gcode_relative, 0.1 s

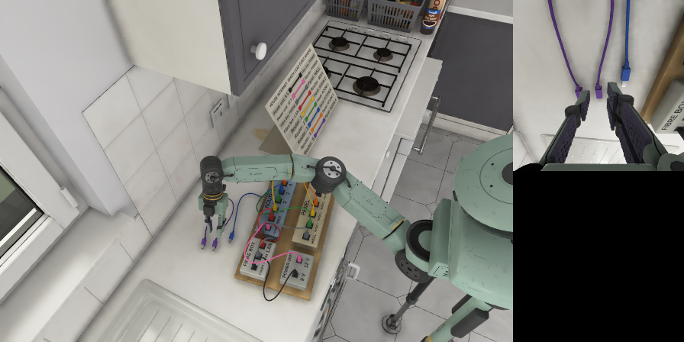R 867 70 63, -2 27 -96, -100 -4 1, 26. Base. Camera 456 606 1197, 25 -56 -79, -94 -34 -6

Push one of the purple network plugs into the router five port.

G91 G1 X0.5 Y3.4 Z-10.1 A0.0 B0.1 C1.8 S26.0
